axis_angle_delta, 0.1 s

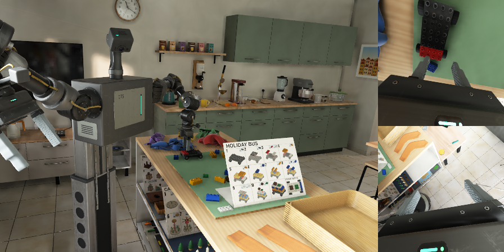R 455 -672 490, 49 27 -83, 40 -91 -6, 110. L 150 526 96, 0 1 -100, 76 -65 -1, 55. Base. Camera 975 -1013 702, -45 85 -26, 88 48 5

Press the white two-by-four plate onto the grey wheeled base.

right position: 0.1 0.0 0.0; rotation: 0.03 0.97 0.24 0.1
left position: 3.4 -3.6 0.1; rotation: -0.65 0.73 0.21 1.9; gripper: 4.3
base: 0.0 0.0 0.0
